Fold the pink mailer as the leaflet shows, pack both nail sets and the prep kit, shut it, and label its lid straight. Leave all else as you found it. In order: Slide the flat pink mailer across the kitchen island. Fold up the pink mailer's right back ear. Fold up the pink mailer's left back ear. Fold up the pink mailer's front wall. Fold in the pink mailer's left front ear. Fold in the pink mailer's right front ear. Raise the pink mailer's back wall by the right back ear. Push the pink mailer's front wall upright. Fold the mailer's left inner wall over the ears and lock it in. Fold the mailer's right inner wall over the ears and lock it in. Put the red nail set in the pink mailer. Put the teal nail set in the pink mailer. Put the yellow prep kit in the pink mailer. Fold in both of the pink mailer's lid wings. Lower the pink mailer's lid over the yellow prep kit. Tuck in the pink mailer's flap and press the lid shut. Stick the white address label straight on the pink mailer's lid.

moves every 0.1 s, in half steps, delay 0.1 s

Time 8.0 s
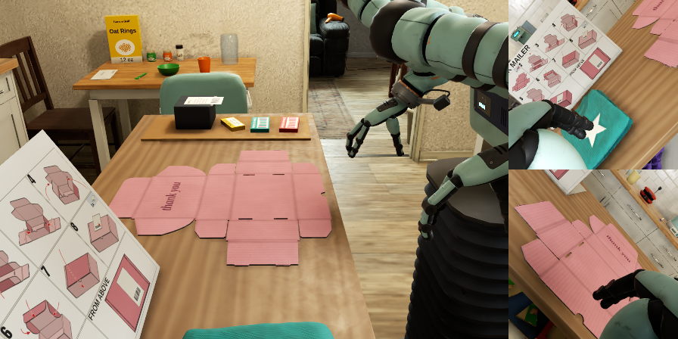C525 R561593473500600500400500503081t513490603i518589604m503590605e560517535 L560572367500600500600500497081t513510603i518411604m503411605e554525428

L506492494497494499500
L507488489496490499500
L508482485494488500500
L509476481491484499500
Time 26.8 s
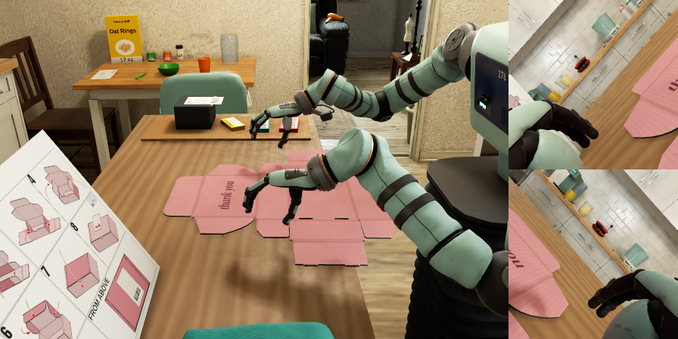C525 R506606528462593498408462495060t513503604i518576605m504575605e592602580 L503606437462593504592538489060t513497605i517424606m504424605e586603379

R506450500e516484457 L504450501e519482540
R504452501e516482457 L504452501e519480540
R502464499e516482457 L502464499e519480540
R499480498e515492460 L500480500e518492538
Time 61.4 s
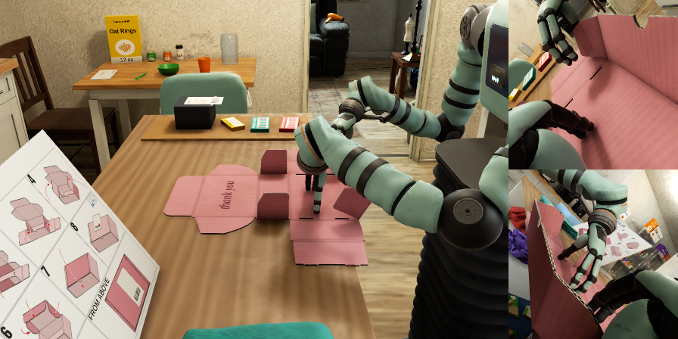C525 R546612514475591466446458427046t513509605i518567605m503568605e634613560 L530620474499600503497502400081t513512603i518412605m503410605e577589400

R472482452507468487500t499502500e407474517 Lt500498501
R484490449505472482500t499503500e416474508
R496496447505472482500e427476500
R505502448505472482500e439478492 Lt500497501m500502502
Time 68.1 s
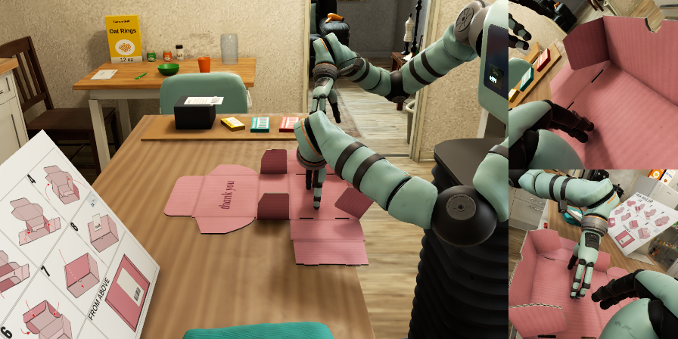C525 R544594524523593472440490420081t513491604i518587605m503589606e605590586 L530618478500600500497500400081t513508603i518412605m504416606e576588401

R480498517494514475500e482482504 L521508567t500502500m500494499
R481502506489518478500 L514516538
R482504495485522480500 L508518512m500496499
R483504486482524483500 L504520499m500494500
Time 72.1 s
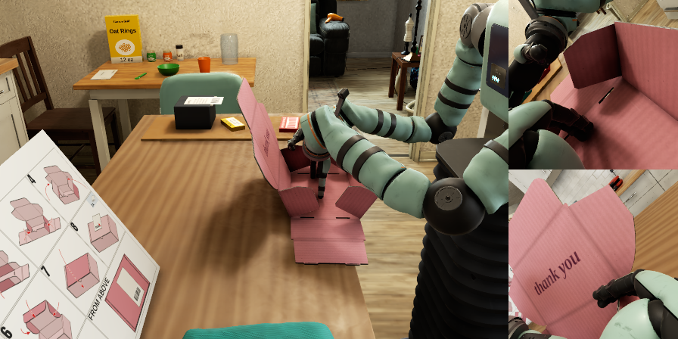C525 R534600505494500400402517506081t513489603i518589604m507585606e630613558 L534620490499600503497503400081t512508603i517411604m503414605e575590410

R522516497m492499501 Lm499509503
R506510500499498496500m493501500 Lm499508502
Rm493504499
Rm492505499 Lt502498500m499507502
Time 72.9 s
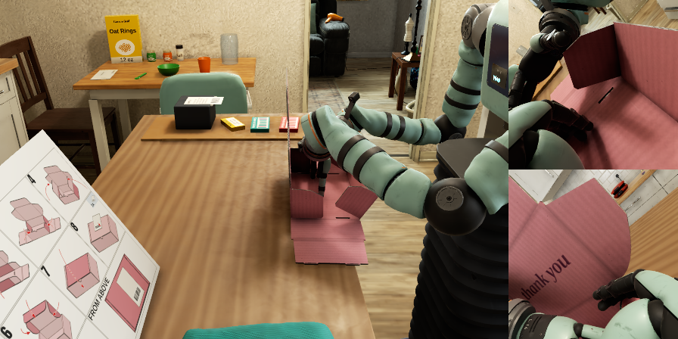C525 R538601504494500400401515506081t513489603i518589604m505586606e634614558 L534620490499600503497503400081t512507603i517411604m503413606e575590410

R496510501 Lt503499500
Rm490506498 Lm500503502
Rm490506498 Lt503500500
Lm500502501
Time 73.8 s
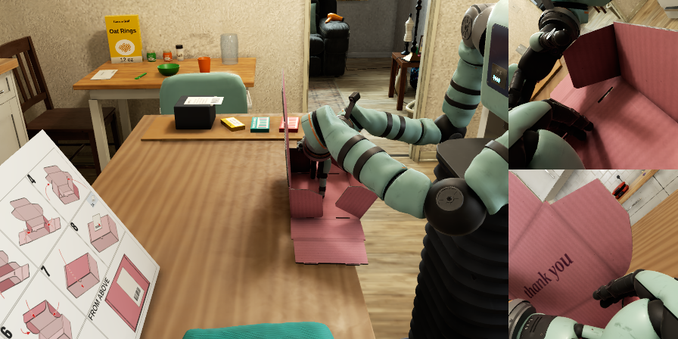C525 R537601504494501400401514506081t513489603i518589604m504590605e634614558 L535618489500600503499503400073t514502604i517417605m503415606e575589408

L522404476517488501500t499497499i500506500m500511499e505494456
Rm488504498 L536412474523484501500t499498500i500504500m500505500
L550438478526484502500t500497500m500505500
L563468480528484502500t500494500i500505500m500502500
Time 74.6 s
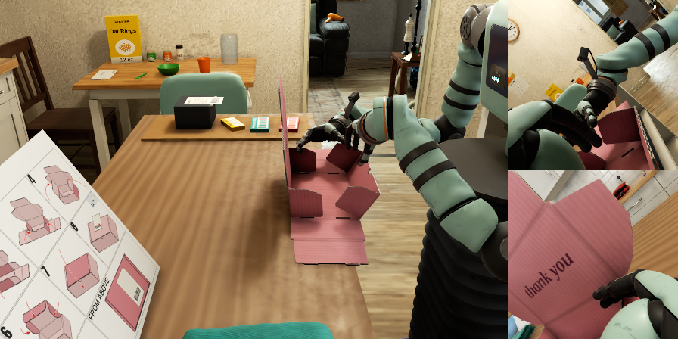C525 R537600504494501400401514506081t513489603i518589604m504590605e634614558 L556599482491593535519537409037t513483604i517437605m503431605e596602392

L510542497
L478538503
Rm489503498 L465514503
L463494503502500499500
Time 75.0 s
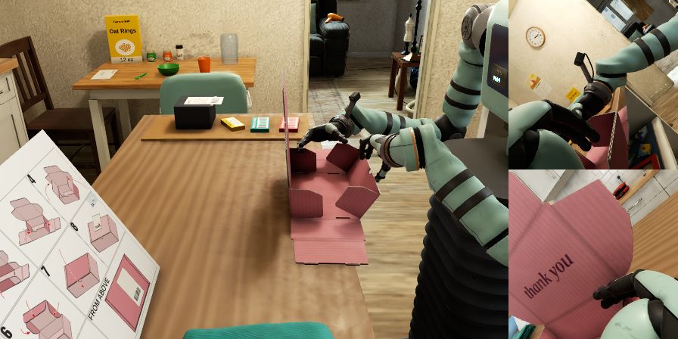C525 R538600504494501400401514506081t513489603i518589604m503590605e634614558 L561606482487589545523546415050t513492605i517430605m503429605e612609392

L463488503
R498514501499500496500 L468488504
R498518501499498503500 L476492503t499500500e482496510
R499522503499498509500 L486494502
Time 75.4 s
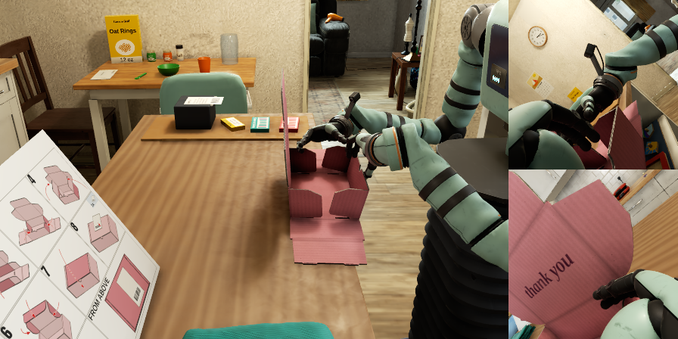C525 R537600504493501400401512507081t513489603i518589604m503590605e634614557 L554604482487588545524547415051t514493605i517430605m503429605e606607393

R501524504499498515500
R501524502499498517500m490504498e507502489
R498522501498500513500e505502496 Lt498497499
R496520501498502507500e506502498
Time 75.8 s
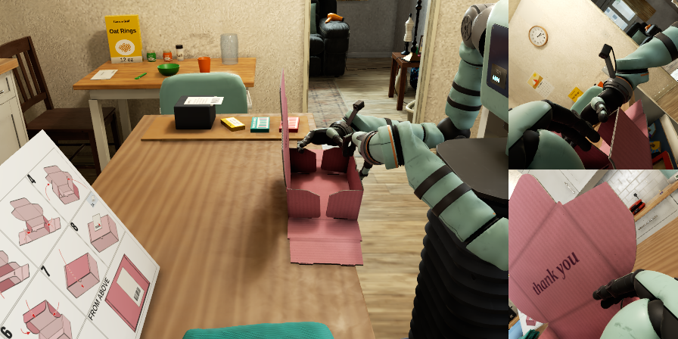C525 R538603504494501400400494506081t513489603i518589604m503591605e635615554 L552604482487588545524547415052t513494605i517430605m503429605e605607393

R496518501498504501500e506500500
R498516501499504496500t498500500m490501499e507498502
R498514501498502494500m490500499e504500501 Lt499498500
Rt495499499m490499499e503500501
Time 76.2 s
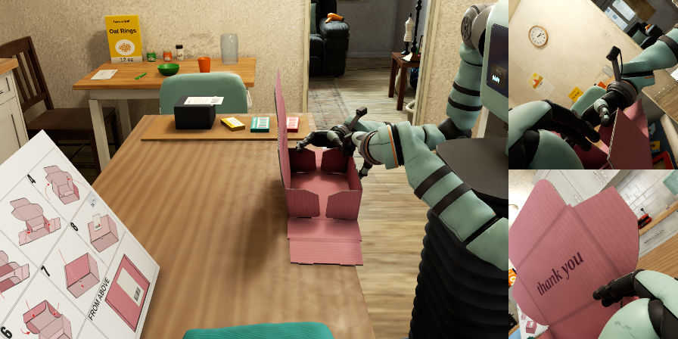C525 R538604504491501400401488509081t516490604i518589604m503593604e636615553 L552604482487588545524547415050t512492604i517430605m503429605e605607393

Rm490498499
R499514503t494499499m491498500 Lt499499501
Rt493498499m491498500
Rt493497499m491498500
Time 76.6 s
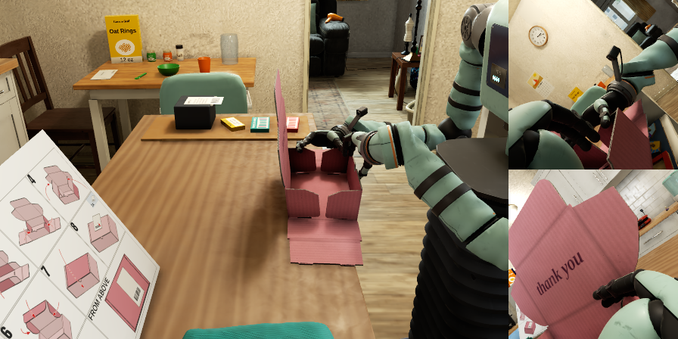C525 R538604504491501400401488509081t516492604i518589604m503591605e636615554 L552604482487588545524547415050t512491604i517430605m503429605e605606393

Rt493497498 L495500504
Rt492497498
Rm491499500
L496500501t500499500
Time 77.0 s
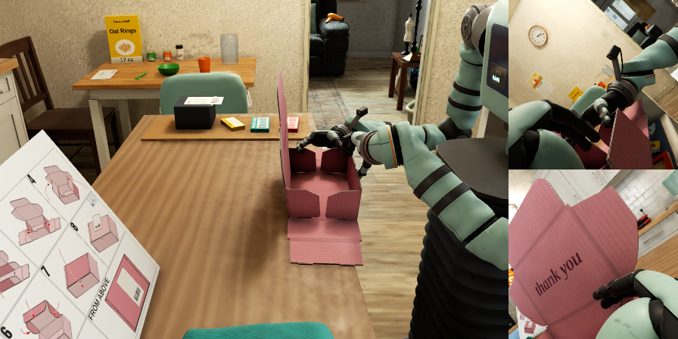C525 R538604504491501400401488509081t513490603i518589604m503590605e636615554 L552604482487588545524547415050t512492605i517430605m503429605e605606394

hold
Rt494498498 Lt500500499
L497500499
L506496473
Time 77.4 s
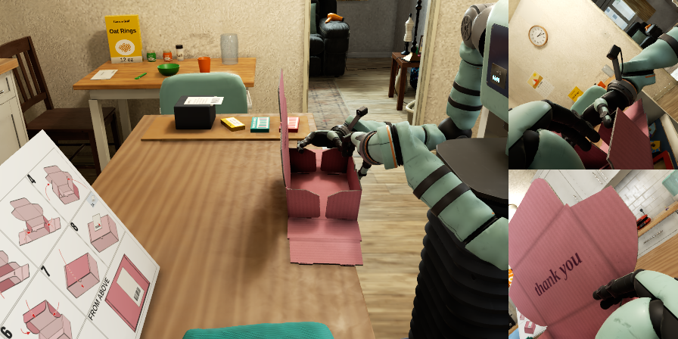C525 R538604504491501400401488509081t512489603i518589604m503589606e636615554 L552604482487588545524547415050t513492605i517430605m503429605e605606394

R498514501t496498499 L515490443t499500500
Rt494499499 L513492416500498500500e538484434
Rt497499499m491501499 L504496400e546478427
Rt497499499 L498500394499498498500e547470429
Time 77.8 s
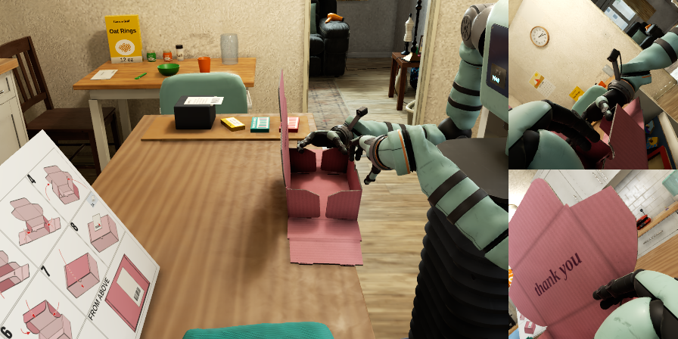C525 R538604504491501400401488509081t512489602i518589604m503589606e636615554 L554603471486588545524547415050t512492604i517430605m503429605e610604384

Rt499499499m492501499 L495500392499498498500e550466432
Rt500499499 L496500394500498500500e550464438
Rt497499499 L494500395500496500500e550464446
Rt496500499m491501499 L494504395502496499500e551470461
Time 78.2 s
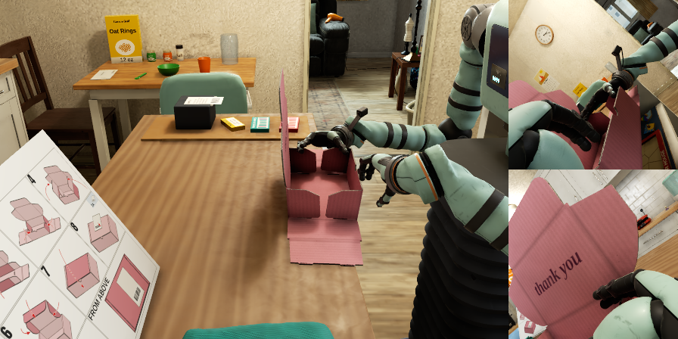C525 R538604504491501400401488509081t514488602i518589604m504589605e636615554 L555602447485588545525547416050t512491604i517430605m503429605e621597369

Rt499500500 L493512397504498501500e550480474
Rt496501500 L488530401509498503500e546498494
Rt497501500 L482546405516496505500
L482556409523496507500
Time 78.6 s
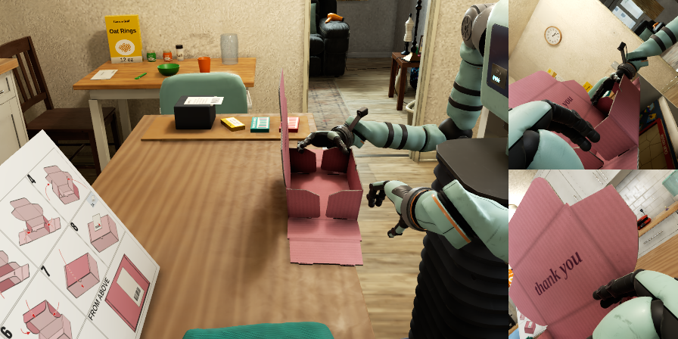C525 R538604504491501400401488509081t513488602i518589604m504590605e636615554 L554606424483586549526552418050t512491604i517430605m503429605e632593364

Rt496501500 L480562416525496507500
Rt497501500 L479576440524494509500
Rt498501500 L480586469524492509500
Rt499501500m490500499 L484582501519494507500
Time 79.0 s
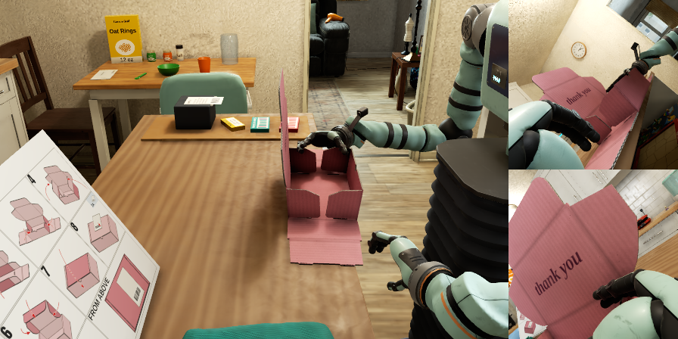C525 R538604504491501400401488509081t513489602i518589604m504590605e636615554 L550619407476574563525568431050t512491604i517430605m503429605e635599369

Rt497501500 L486568528514496506500
Rt497501500 L491538545508496504500
Rt498501500 L496510554502498499500
Rm490500500 L500486546
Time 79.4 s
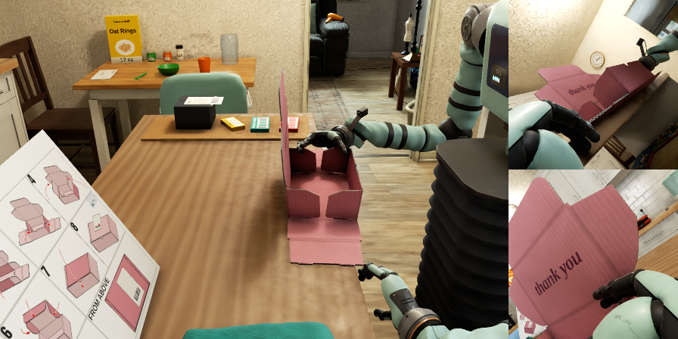C525 R538604504491501400401488509081t513490602i518589604m504590605e636615553 L547633413470564571524577441050t512491604i517430605m503429605e632607380

Rt497501500 L500470532t500502500i500498500m500498500
Rt499501500 L497462516497504499500t500503500i500497500m500497500
Rt501500500 L492460507495508497500
Rt497500500 L486452509493508498500
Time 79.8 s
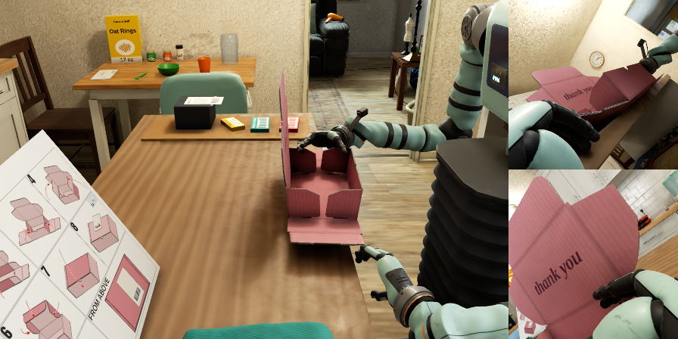C525 R538604504491501400401488509081t513491602i518589604m504590605e636615553 L548628418472565571524576440052t512493604i517428605m503428605e633606380

Rt498500500 L481444514492510496500
Rt496500500 L481440521492512496500
Rt497500500 L479442528491512499500m500499500
Rt499500500 L476446537489518499500
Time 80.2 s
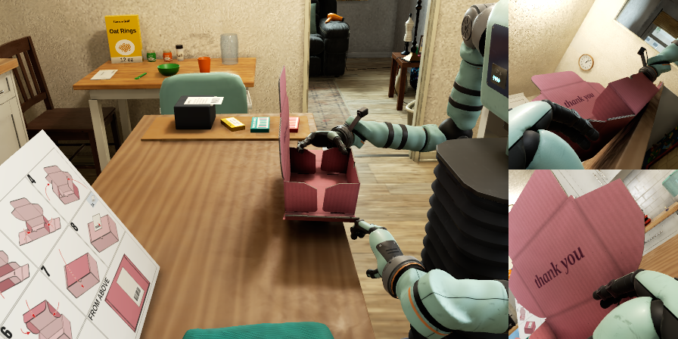C525 R538604504491501400401488509081t513491603i518589604m504590606e636615553 L545617420478569569520572434055t512494604i517427605m503427605e628602374

Rt496500500m490499499 L470450545489526497500
Rt496500499 L470452550491530497500
Rt497500499 L470450551491528497500
L473456555487520500500
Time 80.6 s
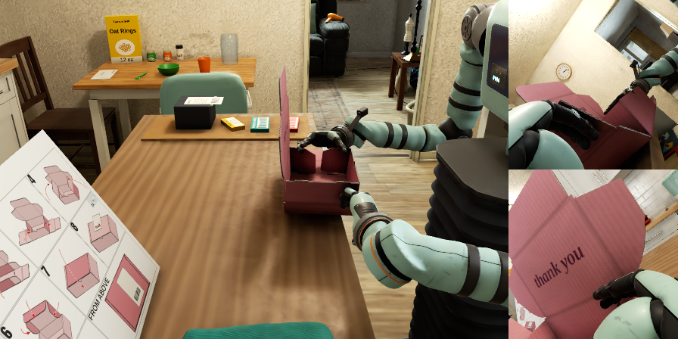C525 R538604504491501400401488509081t513491603i518589604m504589605e636615554 L540606429491575566509566426055t512494604i517427605m503427605e613596371

Rt498499499 L476464558485512500500
Rt500499500m489501499 L482472556485508499500
Rt497500500 L485478553485506500500
L490486535490504501500
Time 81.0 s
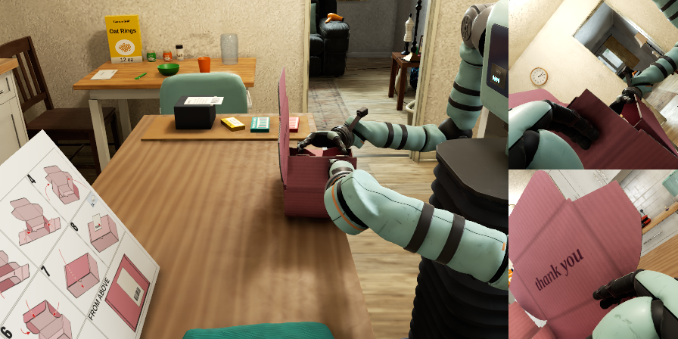C525 R538604504491501400401488509081t514490602i518589604m504589605e636615553 L535598442500582557500557418055t512494604i517427605m504427605e596590374

Rt500500499
Rt496500500
Rt497500500 Lm500501500
Rt500500499
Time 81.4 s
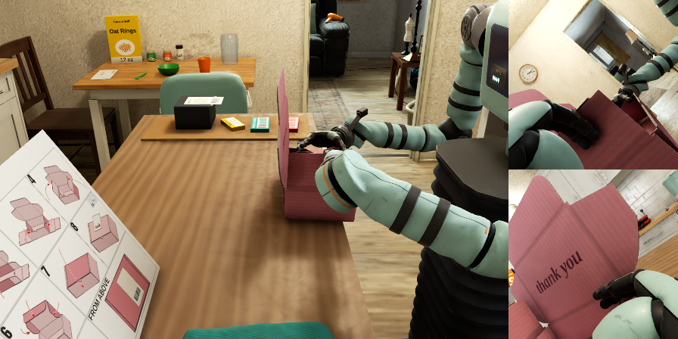C525 R538604504491501400401488509081t514491602i518589604m504589605e636615553 L534597444500584554498554416055t512494604i517427605m503427605e595589374

Rt497501499
Rt500500499 L497498511496500499500
Rt497500500 L493494532487504500500
Rt495501500 L490494549479506500500
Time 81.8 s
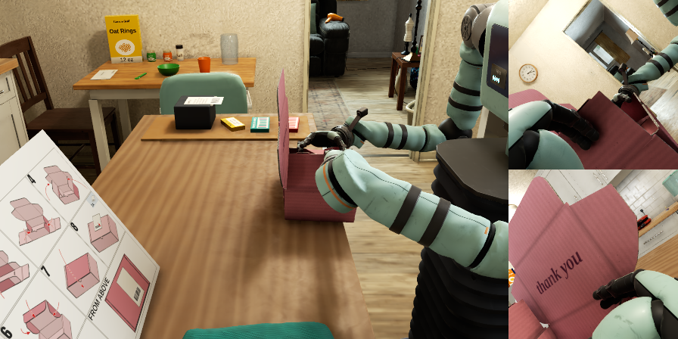C525 R538604503491501400401488509081t514491602i518589604m503589605e636615553 L534597445500584554498554416054t512494604i517427605m503427605e594589374

Rt496502500m489501499 L495500556473506500500i501499500
Rt498502500 L500508552469508501500
Rt497502500 L500518546466508505500
Rt497502500 L499526536468506506500i500496500
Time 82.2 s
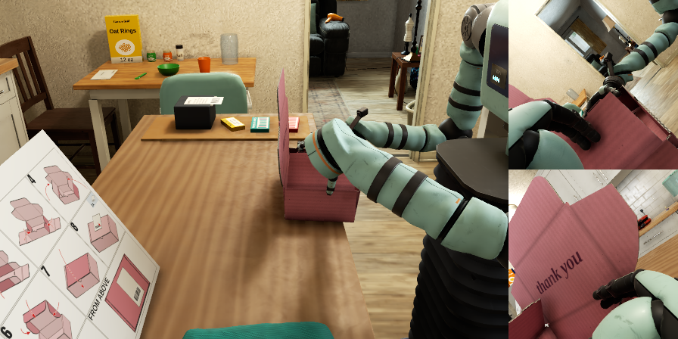C525 R538604503491501400401488509081t513492602i518589604m503590605e636615553 L533597455502593536493536407053t512494604i518430605m503427605e585584378

Rt500501500 L501532523474502510500i500496500
Rt498501500 L502536512480500517500t500499500i500498500m500501500
Rt496501500 L502540506486498523500i500501500
Rt496501500 L501538502489498526500t500496500i499505500m500502500e526532502
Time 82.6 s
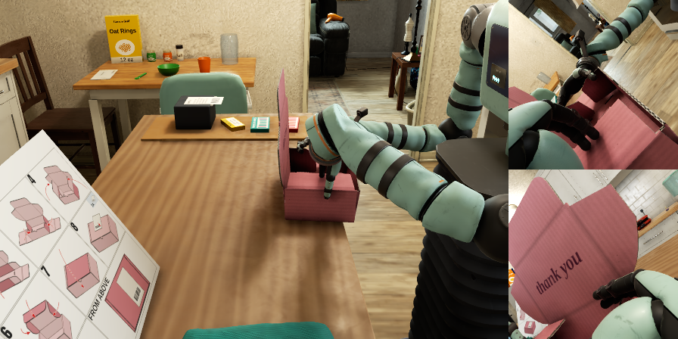C525 R538604504491501400401488509081t514494603i518589604m503590605e636615553 L534604459495598517489516402054t512494604i518426605m504429605e581582381

Rt498500500m490501498 L503534501489498526500t501493500
Rt497500500 L502532499489498525500t501492500i500504500m500502500
Rt498500500 L499530498490498522500t500492500i500504500m500503500
Rt499501500 L499528496491496519500t500494500i500505500m500504500
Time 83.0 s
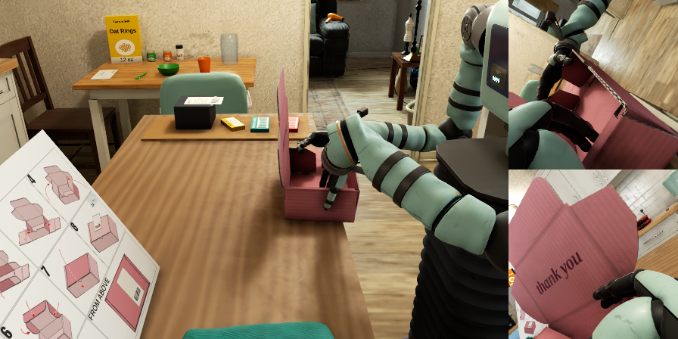C525 R538604504491501400401488509081t513494603i518589604m503590605e636615553 L534612459476597509488506401046t513488604i517430605m504430605e586588381

Rt501501500 L501526496491496518500t500495500i500505500m500504500
Rt497501500m490500500 L499522496492498513500t500496499i500505500m500504500
Rt497500500 L495512497t500496499i500505500m500504500
Rt499500500 L492504496t500496500i500505500m500504500
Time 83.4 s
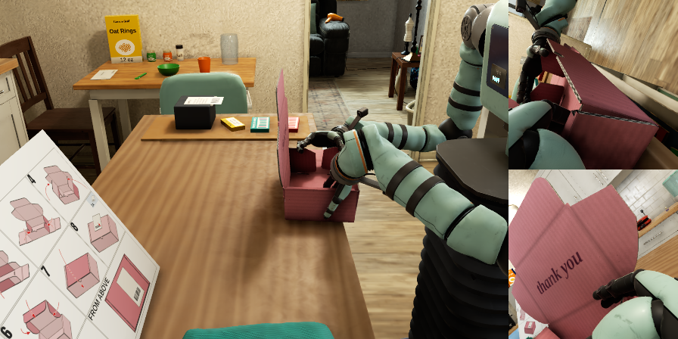C525 R538604504491501400401488509081t513494603i518589604m503590605e636615553 L534617458463593502490498400035t513482604i517434605m504435605e591592381

Rt498500500 L493500498500500500500t500497500i500505500m500503500
Rt499500500 L496500499t500495500i500506500m500504500
Rt499500499 Lt500494499i500507499m500504500
Rt501500500 Lt500492498i500507498m500505499
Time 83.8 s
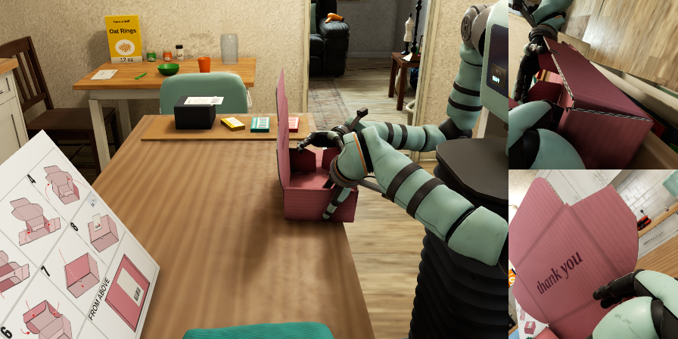C525 R538604504491501400401488509081t512494603i518589604m503590605e636615553 L533618457463593502490498401027t513478604i518438605m504439605e591592381

Rt497500499 L497498499504500501500t501491498i500507498m500505499
Rt497499499 L497496499508502499500t501490498i500507499
L497494499512506498500t501490497i500508498m500505499
Rt498499500 L497492497514506498500t501489497i499509498
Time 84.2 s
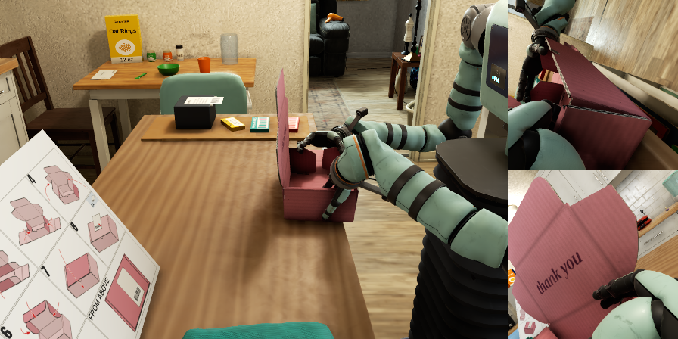C525 R538604504491501400401488509081t513495603i518589604m503590605e636615553 L533618457463593505489501401022t513476604i518441605m504441605e592592380

Rt499499500 L497492497516506497500t501487497i499510498m500506499
Rt501499500 L497494497514506498500t501487496i499510498m500506498
Rt498500500 L497494499510504499500t501486496i500511498m500507498
L497494499508502499500t501485495i500511497m500507498
